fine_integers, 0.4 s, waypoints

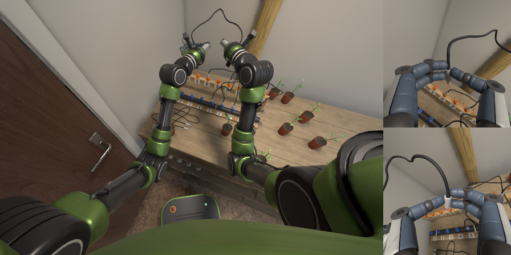R 663 -265 1249, 86 -31 -40, -48 -78 -41, 6, tips 0 -11 128, 12 12 130, -12 12 130. L 726 -106 1243, 97 -17 -19, -11 -95 29, 4, tips 0 13 127, 12 -8 131, -12 -9 131. Base. Camera 102 -10 1608, 50 -7 -86, -13 -99 0
66279,-26459,124920,-23692,10199,-16842,600,0,-1137,12766,1152,1153,12956,-1151,1193,12959,72582,-10615,124333,22146,1466,17767,420,0,1301,12739,1151,-788,13065,-1152,-870,13121,0,0,0

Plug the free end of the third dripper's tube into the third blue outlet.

72347,-30728,129136,-25649,10065,-17623,0,0,-566,12466,1152,597,12664,-1152,627,12666,76080,-17395,114001,21861,-923,19320,0,0,636,12367,1152,-99,12670,-1152,-85,12693,-9,-20,-2
